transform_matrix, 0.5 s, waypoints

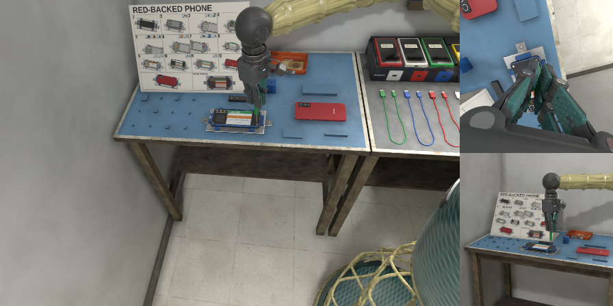R 709 -55 960, 0 0 -100, -5 100 0, 6. Base. Camera 271 425 1585, 46 -37 -81, -72 -69 -9
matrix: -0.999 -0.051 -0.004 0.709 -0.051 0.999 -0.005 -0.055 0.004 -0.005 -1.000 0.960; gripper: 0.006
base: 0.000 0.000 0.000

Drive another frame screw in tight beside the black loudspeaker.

matrix: -0.550 0.835 -0.003 0.709 0.835 0.550 0.000 -0.055 0.002 -0.002 -1.000 0.952; gripper: 0.000
base: 0.000 0.000 0.001
